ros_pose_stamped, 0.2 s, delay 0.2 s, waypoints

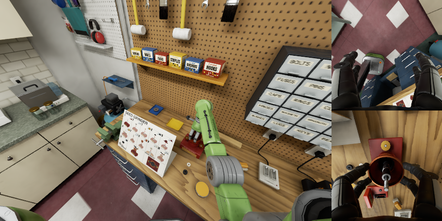R 568 -225 157, 0 0 -100, 77 -64 0, 71, tips 19 -45 146, 18 42 145, -18 41 146, -18 -44 145. L 180 668 251, 0 0 -100, 99 15 0, 126, tips 18 74 147, 18 -74 147, -18 -74 147, -18 74 147. Base. Head -2 42. Camera 117 -2 792, 75 -3 -66, -4 -100 0
right_pose: {position: {x: 0.5676, y: -0.2252, z: 0.1568}, orientation: {x: 0.905, y: 0.425, z: 0.000, w: 0.000}}
right_gripper: {position: 0.0709}
right_thumb: {thumb_x: 0.0189, thumb_y: -0.0450, thumb_z: 0.1463}
right_index: {index_x: 0.0184, index_y: 0.0419, index_z: 0.1455}
right_middle: {middle_x: -0.0184, middle_y: 0.0411, middle_z: 0.1455}
right_ring: {ring_x: -0.0184, ring_y: -0.0437, ring_z: 0.1448}
left_pose: {position: {x: 0.1797, y: 0.6681, z: 0.2507}, orientation: {x: 0.650, y: 0.760, z: 0.000, w: 0.000}}
left_gripper: {position: 0.1261}
left_thumb: {thumb_x: 0.0184, thumb_y: 0.0740, thumb_z: 0.1466}
left_index: {index_x: 0.0184, index_y: -0.0741, index_z: 0.1465}
left_middle: {middle_x: -0.0184, middle_y: -0.0741, middle_z: 0.1465}
left_ring: {ring_x: -0.0184, ring_y: 0.0741, ring_z: 0.1465}
base: {forward: 0.0000, left: 0.0000, turn_left: 0.000}
head: {pan: -0.041, tilt: 0.725}

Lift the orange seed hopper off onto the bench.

right_pose: {position: {x: 0.5676, y: -0.2252, z: 0.2368}, orientation: {x: 0.903, y: 0.429, z: -0.003, w: 0.002}}
right_gripper: {position: 0.0559}
right_thumb: {thumb_x: 0.0186, thumb_y: -0.0299, thumb_z: 0.1446}
right_index: {index_x: 0.0184, index_y: 0.0151, index_z: 0.1403}
right_middle: {middle_x: -0.0184, middle_y: 0.0155, middle_z: 0.1411}
right_ring: {ring_x: -0.0184, ring_y: -0.0152, ring_z: 0.1398}
left_pose: {position: {x: 0.1793, y: 0.6683, z: 0.2506}, orientation: {x: 0.650, y: 0.760, z: 0.000, w: 0.000}}
base: {forward: -0.0001, left: 0.0002, turn_left: 0.000}
